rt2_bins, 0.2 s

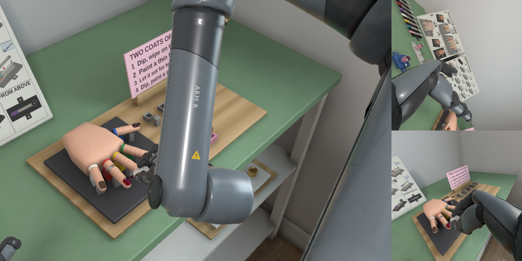R 425 -153 100, 69 15 -71, 24 -97 3, 8, tips 17 34 124, 24 58 125, 6 59 125, -14 43 56. L 441 168 267, 48 -86 15, -86 -43 28, 96, tips 17 13 122, 29 -106 123, 6 -107 125, -18 -107 121. Base. Camera 133 280 702, 31 -65 -69, -87 -49 8

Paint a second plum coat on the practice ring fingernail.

0 126 129 128 128 128 128 255 128 128 128 128 128 128 128 128 128 128 128 128 128 128 128 128 128 128 0 128 128 128 128 128 128 128 128 128 128 128 128 128 128 128
